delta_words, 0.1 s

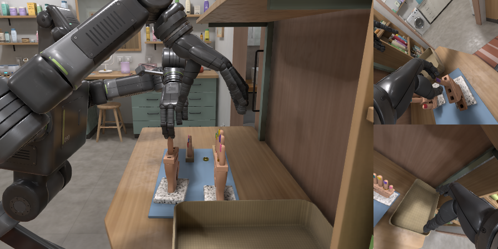R 43 132 542, 1 100 -1, 100 -1 -5, 96, tips 15 -12 123, 21 106 124, 4 106 125, -13 107 122, -28 104 102. L -49 262 772, 5 100 -4, 4 4 100, 30, tips 15 -24 124, 23 -69 125, 6 -69 125, -10 -41 64, -22 -40 58. Camera 475, 0 30 95, 100 1 0

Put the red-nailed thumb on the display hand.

R right 0 tipaway 0 L up 22 away 5 ccw 2t500500500i500500500m500500500r500500501l501500500
